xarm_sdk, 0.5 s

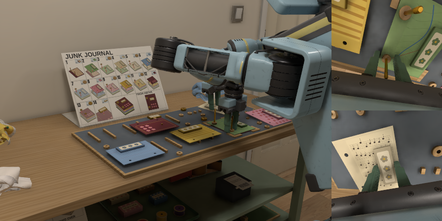R 597 -37 33, 0 -13 -99, -15 98 -13, 33. L 372 96 31, 0 0 -100, 12 -99 0, 31. Base. Camera -486 1040 514, 76 -57 -32, -59 -81 3
right.set_servo_cartesian([597.1, -37.0, 33.2, -172.6, -1.4, -171.3])
right.set_gripper_position(256)
left.set_servo_cartesian([372.0, 96.0, 31.1, 179.9, 0.0, 7.0])
left.set_gripper_position(242)
base.move(0.0, 0.0, 0.0)

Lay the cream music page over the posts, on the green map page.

right.set_servo_cartesian([590.6, -34.2, 66.3, -173.1, -1.9, -166.4])
right.set_gripper_position(221)
left.set_servo_cartesian([372.8, 98.4, 80.3, 179.9, 0.1, 7.0])
